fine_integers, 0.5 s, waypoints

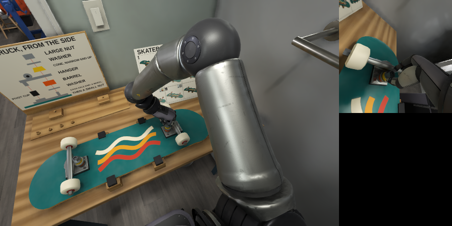R 440 -174 122, -1 0 -100, -50 -86 0, 6, tips 12 26 104, 14 51 105, 5 38 53, -8 36 47. Base. Head -25 52. Camera 119 -33 637, 56 -26 -79, -42 -91 0
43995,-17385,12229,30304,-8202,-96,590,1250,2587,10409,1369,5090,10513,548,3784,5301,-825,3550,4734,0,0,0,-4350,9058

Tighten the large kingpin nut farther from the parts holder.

44062,-17430,12342,31100,4376,-88,1432,1226,2056,10418,1347,5776,10543,549,3784,5500,-825,3450,4934,-1,4,1,-4348,9056
